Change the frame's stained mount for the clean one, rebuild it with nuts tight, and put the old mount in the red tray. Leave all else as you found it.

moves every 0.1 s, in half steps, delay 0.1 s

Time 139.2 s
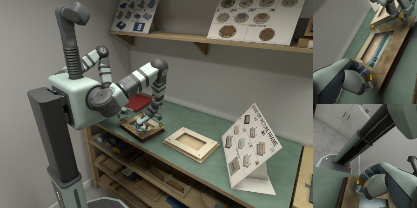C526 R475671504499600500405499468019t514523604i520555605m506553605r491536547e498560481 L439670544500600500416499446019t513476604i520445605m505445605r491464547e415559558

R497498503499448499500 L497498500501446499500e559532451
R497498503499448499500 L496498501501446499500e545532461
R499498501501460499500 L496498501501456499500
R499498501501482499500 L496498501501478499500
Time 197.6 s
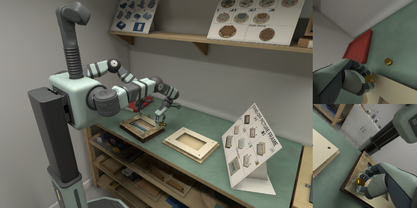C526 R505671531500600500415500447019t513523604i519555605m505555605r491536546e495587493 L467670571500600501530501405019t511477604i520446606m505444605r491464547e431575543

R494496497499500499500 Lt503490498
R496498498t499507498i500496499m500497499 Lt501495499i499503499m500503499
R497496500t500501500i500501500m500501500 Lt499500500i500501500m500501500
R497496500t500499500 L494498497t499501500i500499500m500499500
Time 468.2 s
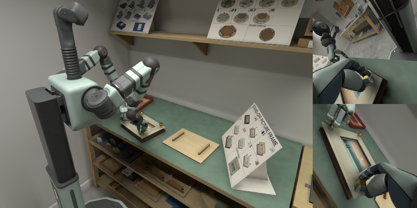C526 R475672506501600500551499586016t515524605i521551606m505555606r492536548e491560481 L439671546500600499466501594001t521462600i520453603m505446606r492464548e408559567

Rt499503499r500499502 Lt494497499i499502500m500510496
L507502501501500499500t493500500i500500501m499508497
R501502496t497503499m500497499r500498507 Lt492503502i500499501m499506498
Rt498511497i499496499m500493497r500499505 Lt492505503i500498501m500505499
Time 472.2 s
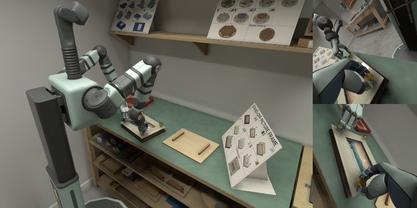C526 R475672505499600499545501589017t509524604i520552604m505555605r492536547e489557481 L441671547500600500460500591017t513474604i519444605m504446604r492465548e407560567

L500498497501508501500
hold
R504500501501502499500t510523492
hold
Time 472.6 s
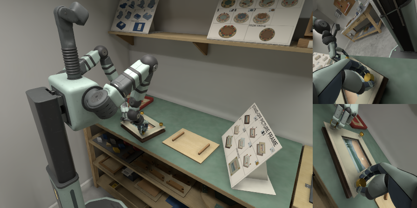C526 R475672505500600499549501587017t510524604i520552604m505555605r492536547e488558483 L441671547500600500463500593017t513475604i519444605m504446604r492465548e408560567

R503500503
hold
hold
R504502501503520500500t510524491e479510525 L500498494500520500500
R504502501503540500500e451516552 L500498494500540500500
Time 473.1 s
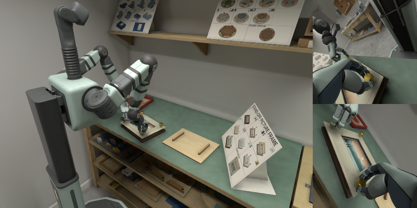C526 R475672505500600499550501587017t511524604i520553604m504554605r492536547e486558485 L441671547500600500464500593017t513475604i519444605m504446604r492465548e409560566

R503502503501550499500e441526560 L500498494500548500500t501477491i499512497m501507497r499499499
R503500503501552499500e453532547 L500498494500550500500
R504500501503538497500e481528526 L500498494500536500500
Rt500522492i499493498m500489496e504520507 Lt502479492i499510497m500510497
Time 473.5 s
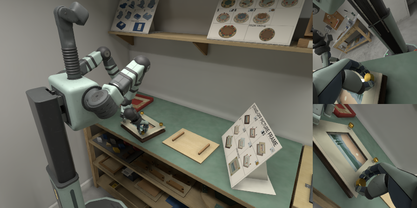C526 R476672506499600500577501564006t521532602i520549603m504552604r492536547e477563494 L441671546500600500500500600012t512471603i520446605m505446604r491464547e415561562

Rt494516494 Li499512497
Rt493505499
Rt495499501i499496499m501496499 Lt504484494i498511497m500508497
Rt497494503i499497500m501500501r500501499 Lt503490497i498510497m500504498
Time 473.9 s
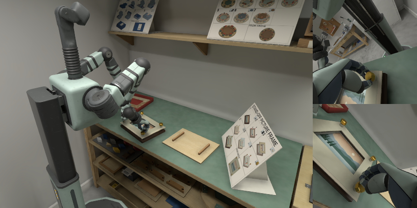C526 R477672506500600500578500562000t516545598i520547603m505545602r492536547e478564494 L442671546501600500501500600006t509467602i521445606m505451603r491464547e416561561

Rt497491505i500500501m500501502 Lt504494499i498509498m500501500
Rt497490505 Lt505497500i498507499m500499501
Rt497487505i500502500m500504501r500499501 Lt505499500m500497501
Rt497487504i500502500m500504501r500499502 Lt504501500i499505498m500498501r501501501
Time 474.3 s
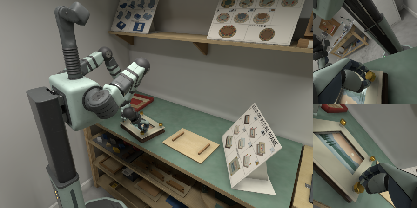C526 R477672506500600500578500562000t515544599i520549604m505546603r492537546e478563494 L442671546501600500501500600007t509468603i521445606m505451604r491464547e416561561

Rt497486505m501504501r500499503 Lt502499500i500504499m500500501r500500501
Rt497481506i500503501m500504501r500499505 L496498499t499498500i500501500m500501500r500499500
Rt497481506m500503501 L496494499t499499500i499500500m501500500r500500501
Rt496480506r500499505 Lt500502500i499499500m501498500r500501502
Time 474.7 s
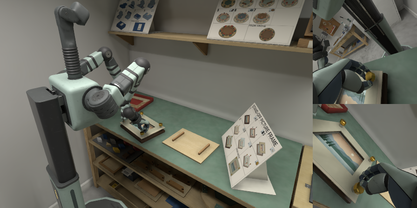C526 R477671507501600501578499562000t515541600i520552605m505551605r492535551e478563494 L441671546500600500501500600011t510470604i521444606m504449605r491463547e416560561

Rt496478506r500499504 L496496499500484500500t501503500i499499499m501498499
Rt496475506 L496496499500446500500m500498499
Rt495473506 L496498499500412500500t501506500i499497499m500495500r500501501
Rt494470505 L496498499501398499500t502511500i499495499m500490500r500501504
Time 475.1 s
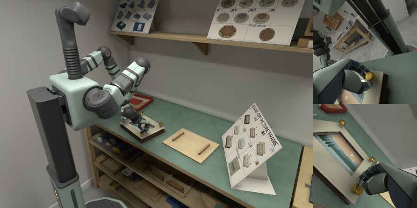C526 R477671507501600501578499562001t515539601i520553605m505553605r492534555e478563494 L441671547500600500474500597018t509474604i521441606m505446604r491465549e409559566

Rt494468505 L497496497501412499500t503513500i499493499m500488500r500501504
Rt495468504 L500496497500454500500t502508501i500497500m500493501r500501504
Rt495471502 L503498497500486500500t501503500m500498500r500500503
Rt496472501 Lm500501500
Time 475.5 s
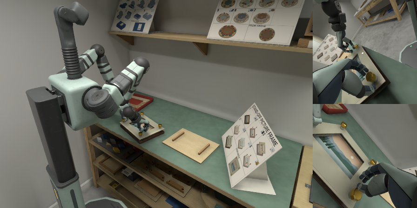C526 R477671507501600501578499562012t513528604i520553605m505553605r492534555e478563493 L441670547500600500431500573038t512486604i520435605m505435605r491466554e402558570

Li500501500
Rt495475501 L498498496
R491510486t495476501
Rt495477501 L500496492
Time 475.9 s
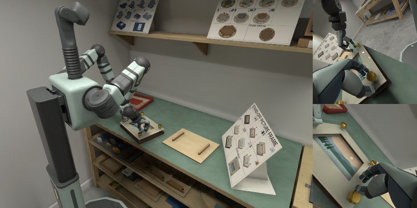C526 R477671507501600500578499562015t513525604i520553605m505553605r492534555e478562493 L441670547500600500431500572037t512485604i520436605m505436605r491466555e402558570

L500496492
hold
L500498494
Rt495477501
Rt495478502
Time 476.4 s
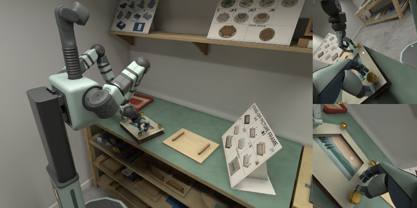C526 R477671507501600500578499562015t513525604i520553605m505553605r492534555e478562493 L441670546500600500431500572037t512485604i520436605m505436605r491466555e402558570

Lt500497500i500503500m500503500
L497498494t500494500i500505500m500506500
L496500493t500491500i500505500m500504500
Rt495479500 Lt500497500i500505500m500504500
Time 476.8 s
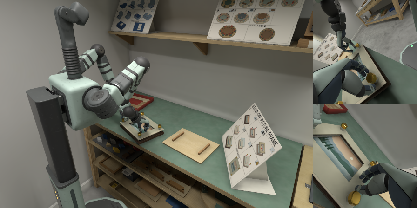C526 R477670507501600500578499562015t512525606i520553605m505553605r492534555e478562493 L441670546500600500431500572027t512480604i520440605m505441605r491466555e402558570

L497500494t500497500i500505500m500504500
Rt496480499 L496498493t500502500i500504500
L496500493t501498500i500501500m501500500
Rt496481499 L496500493t501491498i499504499m500502499r500500499
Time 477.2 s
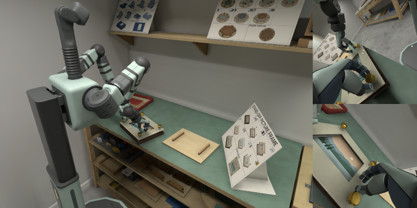C526 R477671507501600500578499562015t513525605i520553605m505553605r492534555e478562493 L440671545500600500431500572023t512480604i520444606m505444605r491466555e402558570

Lt501488497i499505498m500503498r500500498
Rt495481500 Li499505498
Lt502488497i499507498m500505498r500500498
Rt495482500 Lm500505499r500500498
Rt495483501 Lr500500498
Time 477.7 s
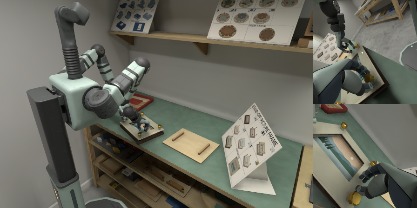C526 R477671507500600500578499562015t513524604i520553605m505553605r492534555e478563493 L440671545500600500431500572020t512477604i519445605m505445604r491466553e402558570

Lt502488497m500505499r500500498
Rt496487501 Li499508498r500500498
Rt496489501 Lt502487497m500506498r500500498
Rt497490501 Lr500499498
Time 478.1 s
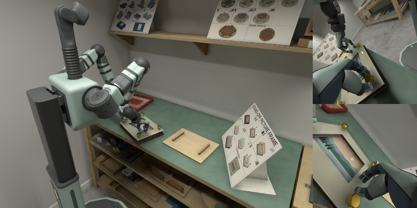C526 R477671507500600500578500562019t512521605i520553605m505553605r492534555e478563493 L440671545500600500431500572019t512476604i520445605m505445605r491465549e402558570

Rt497492501 L501498499r500499498
Rt497493501 L503498500t502486496i499509498r500499498
Rt497494501
Rt497494501 Lt502484495i499510497m499507497r500499499
Rt497494501
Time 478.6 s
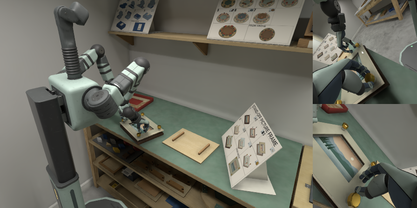C526 R476671506500600500578500562017t512523605i520553605m505553605r492534555e478563493 L440671545500600500431500573019t512476604i520445606m505445604r491464547e402558570

Rt497495501 L503498497500504500500t503482494i498511496m500508497
L501498496500522500500t503480493i498512496m500508497
Rt498496500 L500498494500540500500t503478492i498514496m500509497
L500498494500550500500
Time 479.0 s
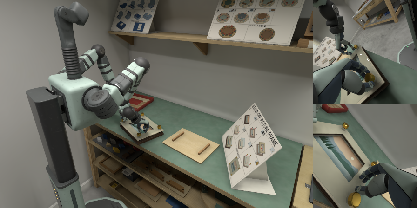C526 R476671506500600500578500562017t511523606i520553605m505553605r492534555e478563493 L440671545500600500443500582013t513473603i520447605m505447604r491464547e405558569

Rt499498500 L498498493500548500500t502480493m500509497
Rt500499500 L497498492500530500500
Rt500501500 Li497513496m500508497
Lt506486495i497512496m500504499
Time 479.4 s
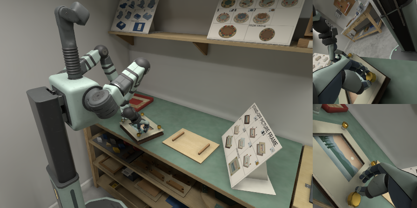C526 R476672506500600500578500562017t512523605i520553605m505553605r492534555e478563494 L441670545501600500464500593001t508464601i521447606m505455602r491464547e408558566

Rt500501500 Lt506495499i498510497m500500501
Rt500501500 Lt503504503i500503499m500499501
R499500501 L499500501500500500500t500508504i500499500m501497501
Rt501500500
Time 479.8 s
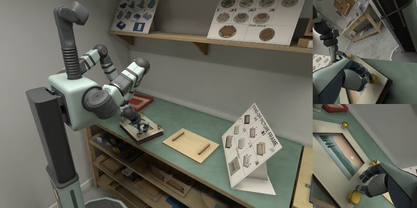C526 R476672506500600499578500562014t512526605i520553605m505553605r492534555e478563493 L441669544501600500464500593000t513461600i520452604m505452603r491464547e408558566

Lt500504502i500501500m500500501
Lt500503502i500501500m500500501
Lm500501500
L501504490i499503499
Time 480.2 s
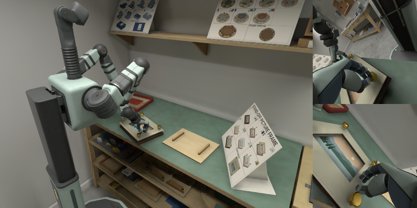C526 R476672506500600500578500562014t513526605i520553605m505553605r492534555e478563494 L441669545502600501464499593003t513465601i520449605m505450604r491464547e408557565

L498508490t500504502i499501499m500499500r500501501
L495514490t500511503i500495500m500493501r500501504
R500500497 L495514490t500518503i500490500m500488501r500502506
L497514492496498502500t500516502i501488501m500488501r500501505
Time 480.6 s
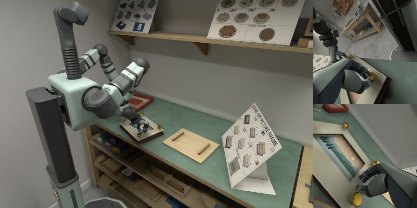C526 R476672506500600500578500562014t513526605i520553605m505553605r492534555e478563494 L440669544502600500464500593020t513478604i519449603m505441605r491466552e408557565

L496512493496468502500i501487501r500501504
L496510499499428504500i501491501r500501503
L497500500499432501500i500498500
L497496500500468500500
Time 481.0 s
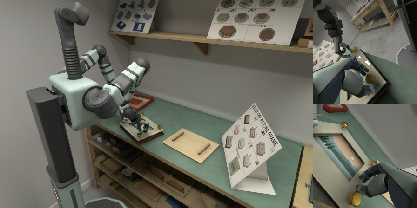C526 R476672506500600500578500562014t513526605i520553605m505553605r492534555e478563494 L440671544500600499433501574036t512485604i520436605m505436605r491467555e403558570

hold
hold
hold
L500500497
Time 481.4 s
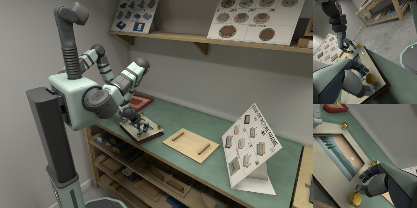C526 R476672506500600500578500562014t513526605i520553605m505553605r492534555e478563494 L440671544500600499431501572036t512485604i520436605m505436605r491467555e403558570

hold
L499502499
hold
L500500497
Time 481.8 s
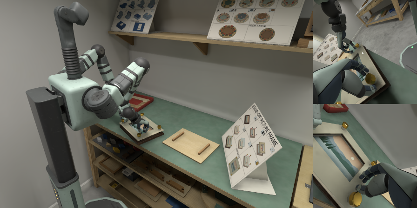C526 R476672506500600500578500562014t513526605i520553605m505553605r492534555e478563494 L440671544500600499431501572037t512485604i520436605m505436605r491467555e403559570

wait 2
L498500496t500497500i500502500m500503500
Lt500495500i500505500m500505500
L498500496t500495500m500505500
L496500496t500495500i500505500m500505500
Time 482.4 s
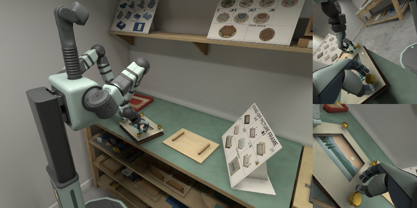C526 R476672506500600500578500562014t513526605i520553605m505553605r492534555e478563494 L440671543500600499431501572028t513481604i520441605m505441605r491467555e403559570

Lt500496500i500505500m500505500
L498502496t500496500m500505500
L500502494t500497499m500502499
Lt501489497i499505499m500505498r500499498
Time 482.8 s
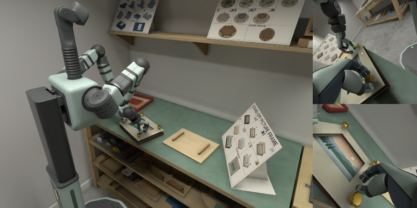C526 R476672506500600500578500562014t513526605i520553605m505553605r492534555e478563494 L440671543500600499431501572021t513479605i520445605m505445605r491467555e403558570

Lt502482495i499508498m500507497r500500497
Lt502481495m500507498
Li499505498m500506498r500500498
Li499505499m500507498r500500498
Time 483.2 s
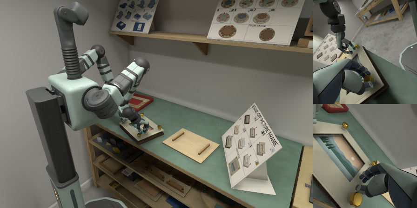C526 R476672506500600500578500562014t513526605i520553605m505553605r492534555e478563494 L439671543500600499431501572013t515474604i519449604m505447604r491466552e403559570

Lt499491498i500502500m500504499r500500498
Lt498494498i500501500m500503499r500500498
L503500497t498494499r500499498
L503500497500504500500t498491498i499502499m500504499
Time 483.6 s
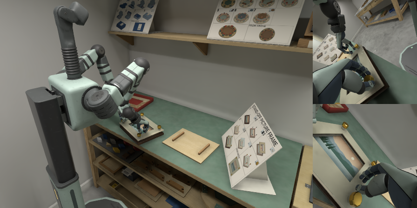C526 R476672506500600500578500562014t513526605i520553605m505553605r492534555e478563494 L439671543500600499431501573015t515476604i520449605m505447605r491466550e403559570

L503502497500522500500t500483495i499506498m500507498
L504502498500542500500t501476491i499510497m500511496r500499499
L504502498500550500500t500478492i499509497m500510496
L504502496499548499500t497487496i499505499m500505498r500499498
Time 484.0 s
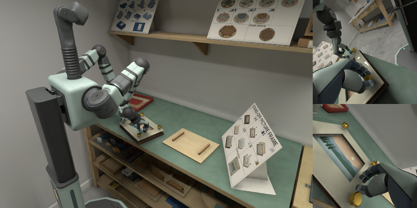C526 R476672506500600500578500562014t513526605i520553605m505553605r492534555e478563494 L439671543499600499455500589008t519471603i521451604m504450605r491465548e407559567

L507500496500530497500t496491498i499502500
Lt494495499i499501500m501503499
Lt494496499i499499500m501501499
Lt494496499i499501500m501502499r500500501
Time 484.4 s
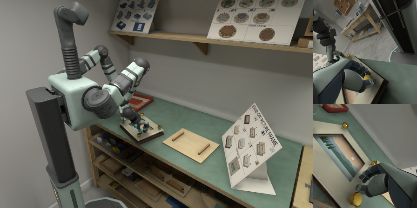C526 R476672506500600500578500562014t513526605i520553605m505553605r492534555e478563494 L439671543499600500463500593011t519473604i521450605m505449605r491464547e409559566

Lt494497499i499501500r500501502
Lm500502500r500501503
Lt495497500i499501500m500501500r500501503
Lr500500503
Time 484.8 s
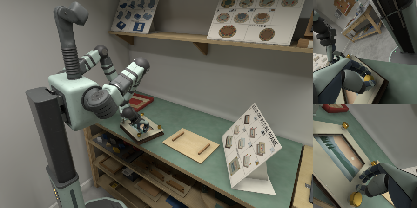C526 R476672506500600500578500562014t513526605i520553605m505553605r492534555e478563494 L439671543499600500463500593015t516477605i521449605m505449605r491465550e409559566

Lt497496500i499501500r500500503
L501502496499504499500
L498502496499524499500r500501502
L498504496499542499500t498496499
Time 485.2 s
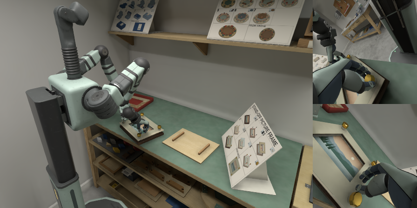C526 R476672506500600500578500562014t513526605i520553605m505553605r492534555e478563494 L440671543500600500470500595016t515477605i520448606m505449606r491466553e410559565

L500504494497550500500
L497502494497548500500
L497502494499530499500i500501500m501498500
hold
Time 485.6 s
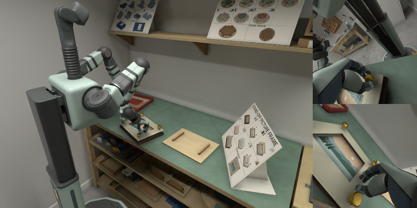C526 R476672506500600500578500562014t513526605i520553605m505553605r492534555e478563494 L439671543500600499500501600018t514478605i521448606m505447606r491466554e416560560

L500504497500502500500
hold
Li499501499
hold
hold
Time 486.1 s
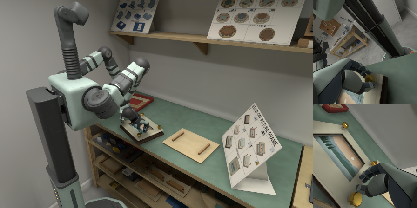C526 R476672506500600500578500562014t513526605i520553605m505553605r492534555e478563494 L439671543500600499501501600019t513478605i520447605m506447606r491466554e416560560

Lt500494499m500502499
R500498497 Lt500492499i499502500
R501492499 L500502497t500496499i500499500m500499499
R503486500500494500500 L500500497t499503499i500493500m500493500r500500501
R500484500500474500500 L500498497t499507499i500490500m500490500r500500502
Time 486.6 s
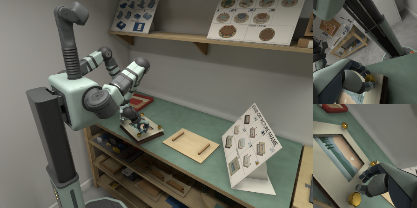C526 R477670506500600499575500566014t513526605i520553605m505553605r492534555e479562492 L439671543500600499501501600024t513480605i520443605m505443605r491466554e416560560

R499486499500456500500e563474439
R500490494500448500500e571472422 L501496496t500504500
R498492496501450501500e571478413 L500496497t500502500
R497492497501452501500e567490412
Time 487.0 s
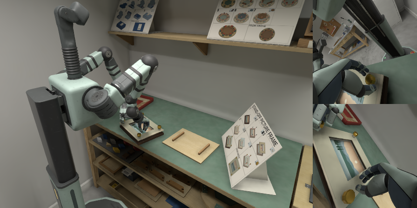C526 R477668506500600499551501586014t513526605i520553605m505553605r492534555e492556478 L440671543500600499501501600035t512484604i520437606m505437605r491466556e416560560

R497494500500448500500e557496416 L499498499500488500500
R497494500500442500500e547502424 L499498499500466500500
R497492500501438501500 L497498500500448500500
R497492500501432501500 L497498500500440500500
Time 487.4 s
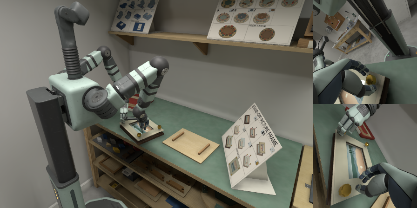C526 R477667506500600499512501599014t513526605i520553605m505553605r492534555e502556462 L440670543499600499479501598036t512485604i520436606m505437605r491466556e412559564

R497494500500428500500 L497498500501438501500
R499492499500428500500 L497496500503436500500
R499494499500436500500 L497498500501444499500
R497496497500464500500 L497498500500468500500
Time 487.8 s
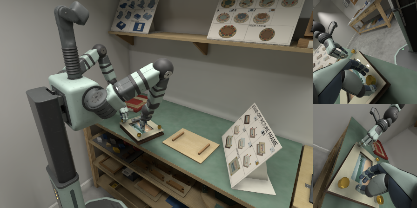C526 R476666506500600500462500593014t513526605i520553605m505553605r492534555e504556455 L440670543500600499438500578036t512485604i520436606m505437605r491466556e404557569

hold
R499500499500498500500
hold
hold
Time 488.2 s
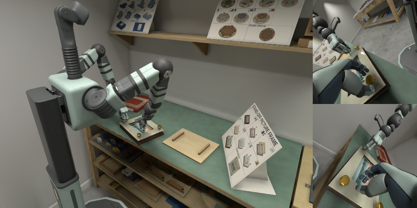C526 R476666506500600500457500590014t513526605i520553605m505553605r492534555e504556455 L440670543499600499434500575036t512485604i520436606m505437605r491466556e404557569

R483500484t500498500i500502500m500502500 L487500490
R464502468500498500500t500494500i500506500m500506500 L477500484
R449502455500494500500t500491500i500509500m500509500 L470500480
R443502449500494500500t500491500i500509500m500509500 L465500478
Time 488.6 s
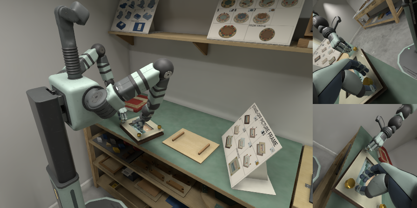C526 R470666500500600499455501589024t513521605i520558605m505558605r492534555e505556454 L436670540499600499434500576036t512485604i520436606m505437605r491466556e403557569

R448508453500494500500 L468502478
R456516462500494500500 L473506482
R474526478 L483514489
R490534493 L491518495
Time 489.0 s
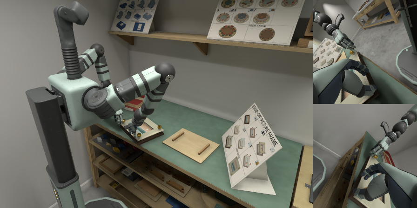C526 R461670492500600500452500588036t513515605i520564605m505564605r492534555e507562454 L430672536499600499434500576036t512485604i520436606m505437605r491466556e402558570

R499534499 L496518496
R499524499 L499512499
R499512499 L499506499
hold
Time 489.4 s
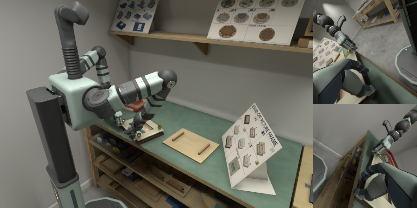C526 R461675492500600499452501588036t513515605i520564605m505564605r492534555e509568456 L430675537499600499434500576036t512485604i520436606m505437605r491466556e403561571

hold
hold
hold
hold
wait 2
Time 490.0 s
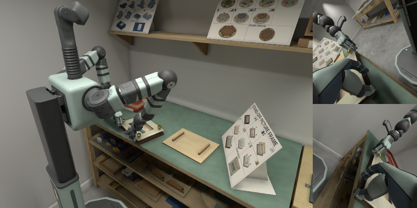C526 R461675492500600499452501588036t513515605i520564605m505564605r492534555e509568456 L430675536499600499434500576036t512485604i520436606m505437605r491466556e403561571

hold
R503498503 L500496506501500499500
R510498504500498500500 L505494510
R526500508500492500500 L511496503501492499500
R541500512500484500500 L515498492501484499500
R551500513501480499500 L518500487500480500500
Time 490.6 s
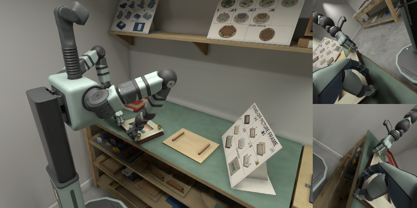C526 R464675494499600500448500585036t513515605i520564605m506563605r492534555e508565455 L432674537500600500432500573036t512485604i520436606m505437605r491466556e403561571

R558504517500480497500 L519502488500478500500
R559504525500480497500 L522502491500478500500
R560502532500480497500 L524502498500480500500
R563502541500482497500 L530500506500480500500
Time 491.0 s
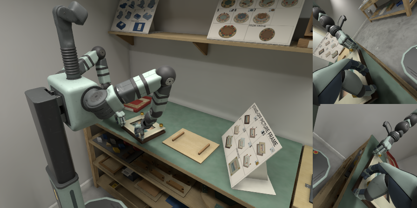C526 R475675496499600500435499576036t513515605i520564605m507564605r492534555e507563455 L436674535500600500421500561036t512485604i520436606m505437605r491466556e405562570

R564502549500484497500 L534500516499482499500
R555502555 L535500530
R540502551 L531500543
R522502543500508497500 L527500550500506500500
